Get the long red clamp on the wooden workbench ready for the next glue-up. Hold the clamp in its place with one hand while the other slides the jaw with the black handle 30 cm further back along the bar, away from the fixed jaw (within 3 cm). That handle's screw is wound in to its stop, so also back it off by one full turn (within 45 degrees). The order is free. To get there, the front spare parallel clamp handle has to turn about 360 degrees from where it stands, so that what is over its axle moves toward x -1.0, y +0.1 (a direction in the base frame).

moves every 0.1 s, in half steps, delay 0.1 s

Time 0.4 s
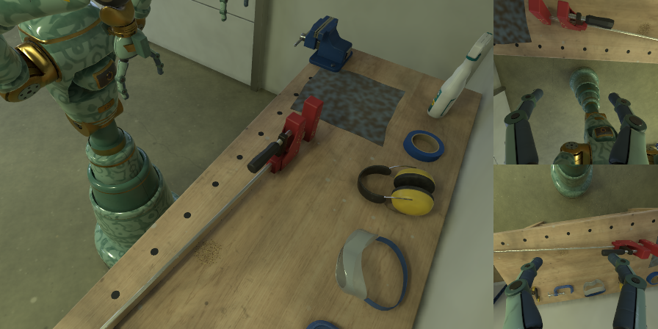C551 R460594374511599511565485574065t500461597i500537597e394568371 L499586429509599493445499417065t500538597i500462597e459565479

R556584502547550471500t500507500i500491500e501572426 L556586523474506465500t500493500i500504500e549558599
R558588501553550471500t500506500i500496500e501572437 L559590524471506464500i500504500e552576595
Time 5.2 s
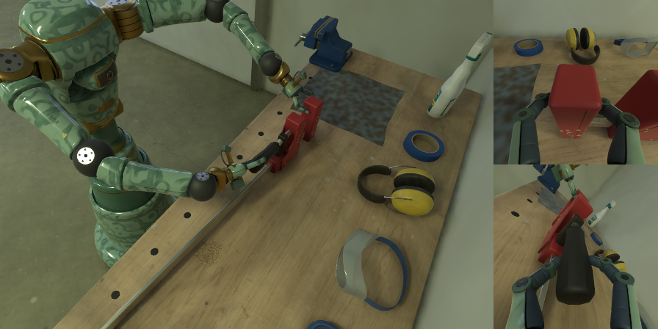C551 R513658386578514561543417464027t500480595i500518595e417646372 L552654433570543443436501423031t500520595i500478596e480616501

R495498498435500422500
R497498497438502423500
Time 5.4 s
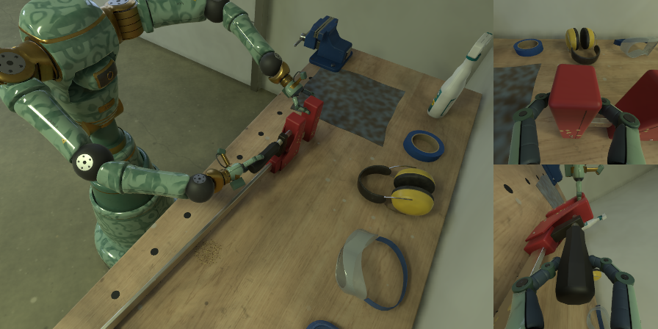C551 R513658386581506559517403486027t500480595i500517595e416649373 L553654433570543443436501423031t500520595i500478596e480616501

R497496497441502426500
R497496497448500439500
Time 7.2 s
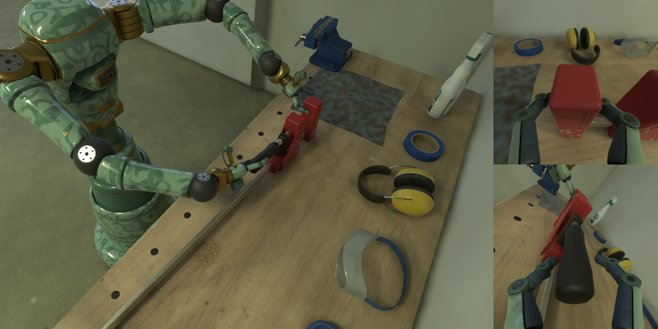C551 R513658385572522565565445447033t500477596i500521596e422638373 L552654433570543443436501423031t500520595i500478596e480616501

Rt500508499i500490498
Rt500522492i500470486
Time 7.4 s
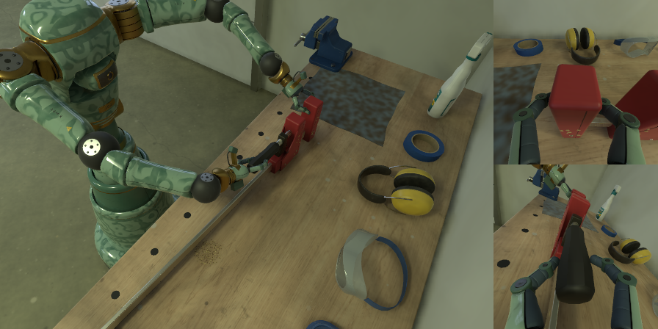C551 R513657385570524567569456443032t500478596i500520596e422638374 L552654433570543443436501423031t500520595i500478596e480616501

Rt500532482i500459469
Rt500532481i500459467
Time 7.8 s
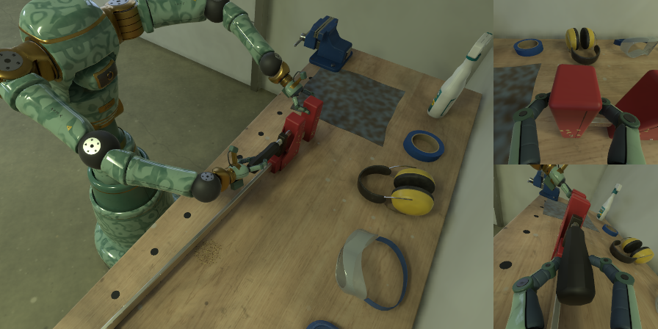C551 R513657385571523567569455443026t500481595i500518596e422638374 L552654433570543443436501423031t500520595i500478596e480616501

R493500498464500456500t500531481
R493500498448500439500
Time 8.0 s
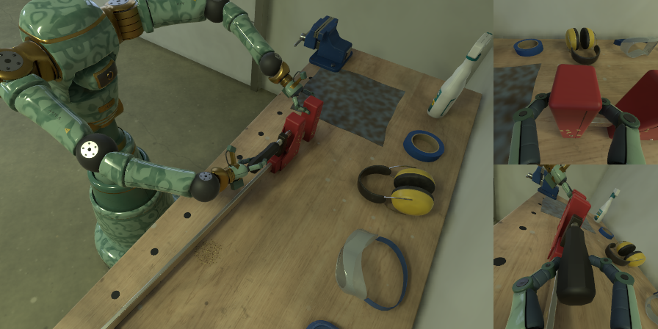C551 R513657385574520564560438450026t500481595i500518596e420641372 L552654433570543443436501423031t500520595i500478596e480616501

R495500498439500425500
R495500498434500419500
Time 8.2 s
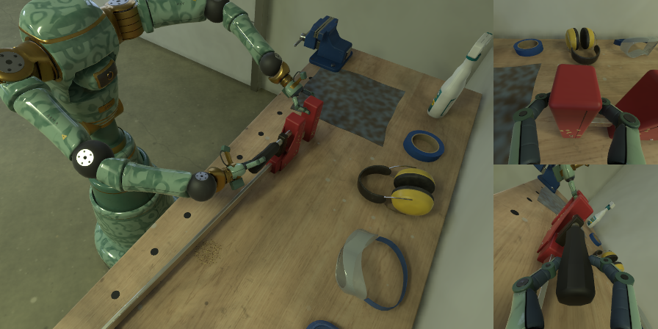C551 R513657385578514561541415467026t500480595i500517596e417645372 L553654433570543443436501423031t500520595i500478596e480616501

R497498497434500419500e498530522
R497498497434502420500
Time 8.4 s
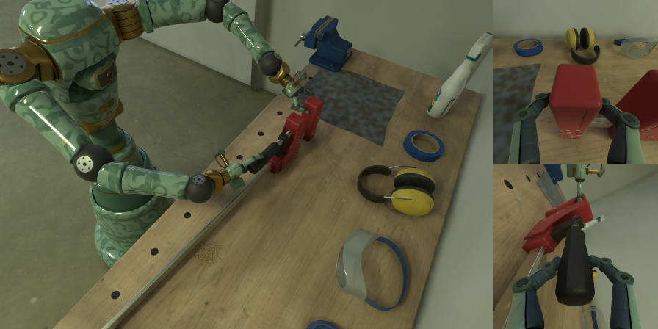C551 R513658385581504559513401490026t500480595i500517596e416649374 L553654433570543443436501423031t500520595i500478596e480616501

R497496497437502422500
R497496497446502433500
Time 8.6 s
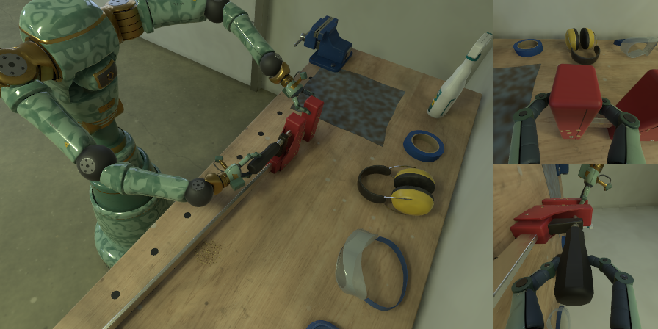C551 R513658385581495559484402513026t500479595i500517595e417652377 L553654433570543443436501423031t500520595i500478596e480616501

R497494497459502450500t500526488i500467479
R495492498476500471500t500510498i500486496
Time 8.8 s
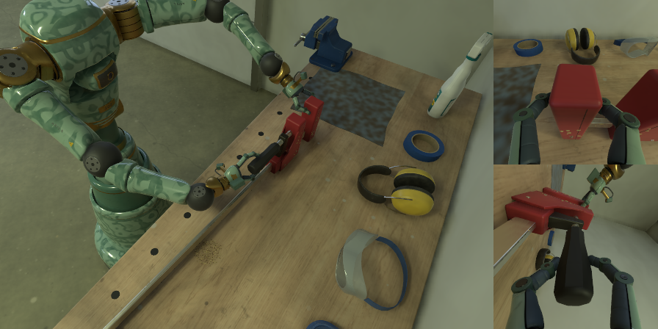C551 R513658385580489559467410528027t500479595i500517596e419651380 L553654433570542443436501423031t500520595i500478596e480616501

R496490500491500488500t500499500i500501500
Rt500498500i500502500
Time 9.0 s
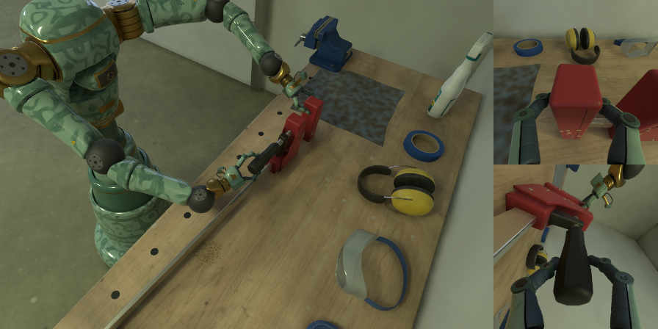C551 R513658385579488560463413531029t500477596i500517596e420650380 L553654433570543443436501423031t500520595i500478596e480616501

R496492500503502501500t500500499i500501500
R496494500515500518500t500499500i500502500
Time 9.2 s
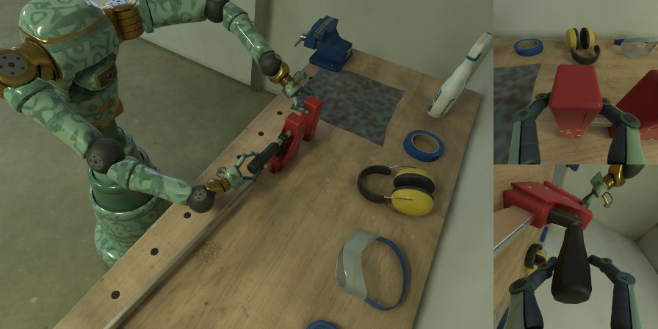C551 R513658385579488560463412531033t500475596i500518596e420651380 L552654433570543443436501423031t500520595i500478596e480616501

R496496500532500537500t500497500i500507500 Lt500470484i500542469
R494496500545500555500t500496501i500507501e483498472
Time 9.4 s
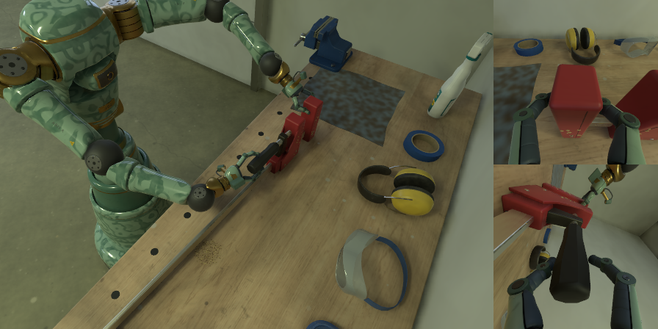C551 R513657385581492559475405520035t500474596i500520596e418651379 L552654433570543443436501423031t500520595i500478596e480616501

R494496500557500568500i500506501
R496496500564500576500t500500501
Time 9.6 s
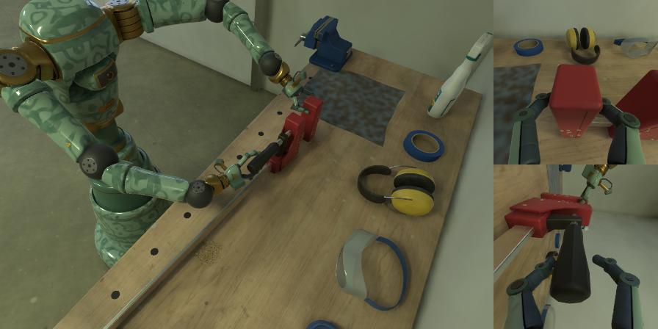C551 R513657385582500558500400500042t500471596i500525597e416651375 L552654433570543443436501423031t500520595i500478596e480616501

R496496501566500580500t500501500i500502500
R496496501568500581500e516454485
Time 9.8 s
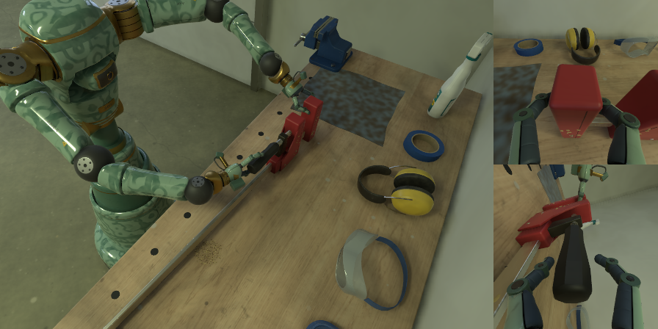C551 R513657385580510559529407476043t500472597i500526597e416647372 L552654433570543443436501423031t500520595i500478596e480616501

R497496499565500578500t500504500i500498500
R497496497557500568500t500509499i500486498
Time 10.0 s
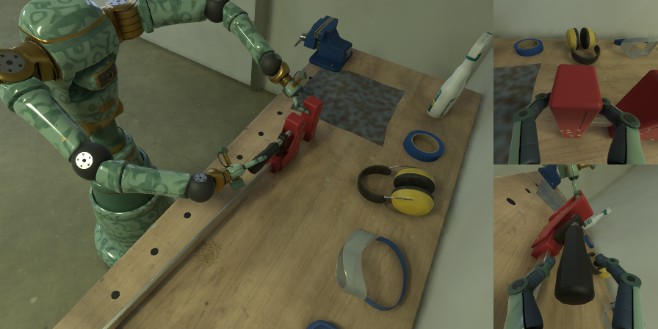C551 R513658385576518563554428456042t500473597i500526597e419642371 L553654433570543443436501423031t500520595i500478596e480616501

R496496500545500555500t500504500i500495500
R494496502527500530500t500505500i500495500
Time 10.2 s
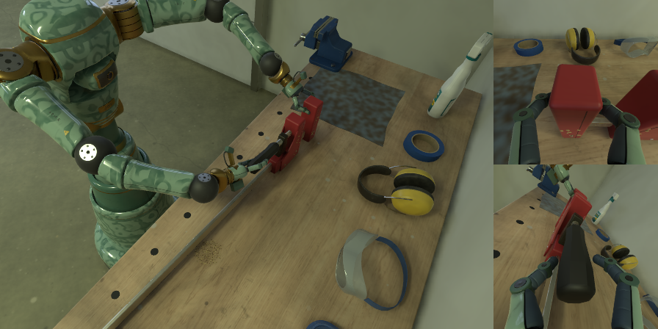C551 R513658385571523566567450445032t500478596i500520596e422638373 L553654433570543443436501423031t500520595i500478596e480616501

R494496502t500508499i500490498
R494496500501500502500t500522492i500470486
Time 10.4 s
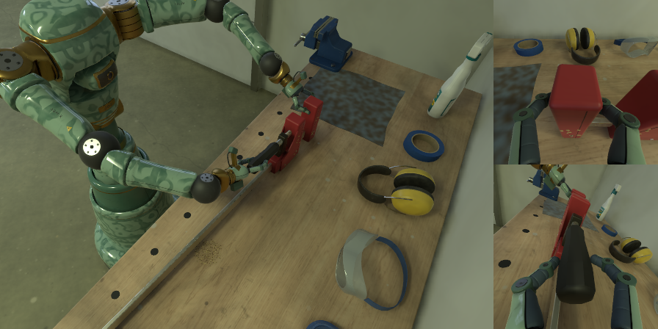C551 R513657385570523567569455443031t500479597i500520597e422638374 L553654433570543443436501423031t500520595i500478596e480616501

Rt500532482i500459469
R494498500
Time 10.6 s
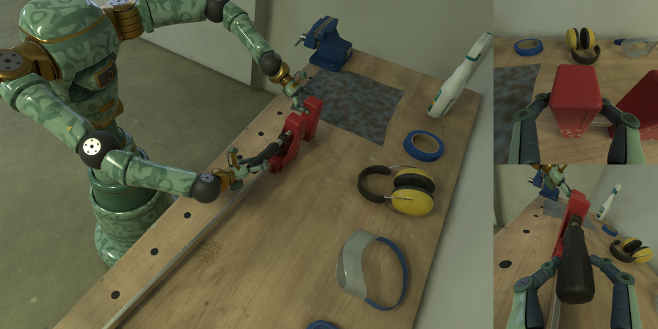C551 R513657385570524567569456443027t500480596i500518596e422638374 L553654433570543443436501423031t500520595i500478596e480616501

R494498500498502494500t500531482
R494498500482500477500t500531481i500460467
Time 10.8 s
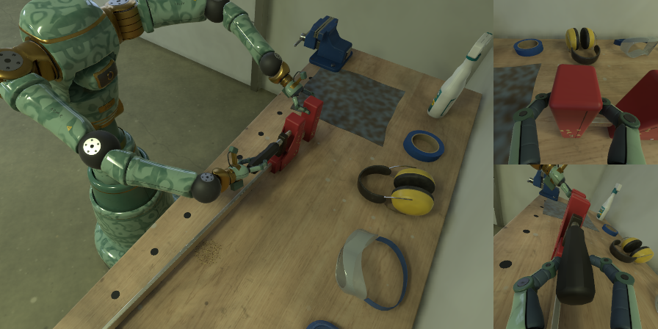C551 R513657385571523567568454443027t500481596i500518596e422638373 L553654433570543443436501423031t500520595i500478596e480616501

R494500500464500456500t500532480i500459466
R494500500448500439500
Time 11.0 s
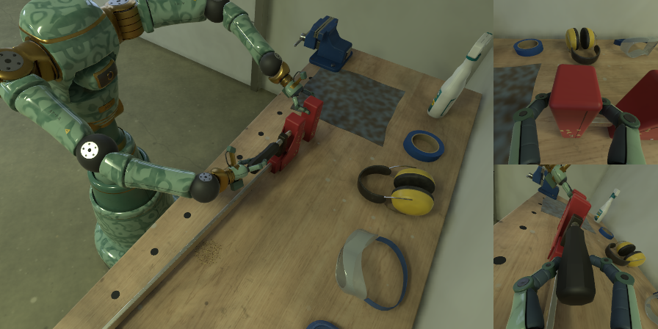C551 R513657385574520564560438450027t500481596i500518596e420641372 L553654433570543443436501423031t500520595i500478596e480616501

R494498500439500425500e480536497
R495498498434500420500
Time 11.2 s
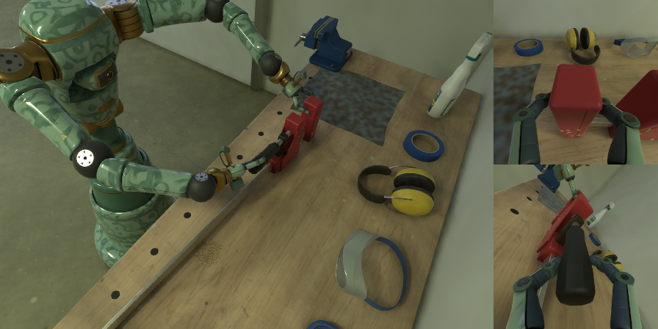C551 R513658385579513560540414467027t500481596i500518596e417645371 L553654433570543443436501423031t500520595i500478596e480616501

R495498498434500419500
R495498498434500420500
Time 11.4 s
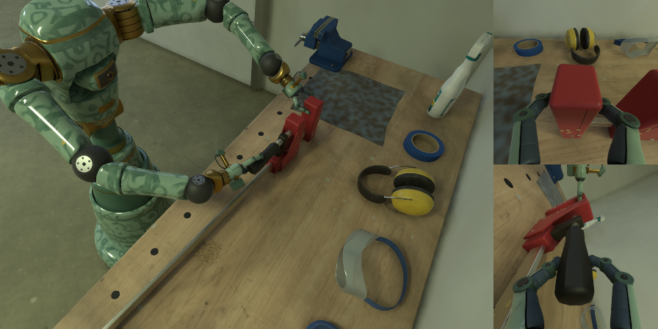C551 R513658385581504558512401490027t500480596i500517596e416650373 L553654433570543443436501423031t500520595i500478596e480616501

R497496497439502425500
R497494497449502436500
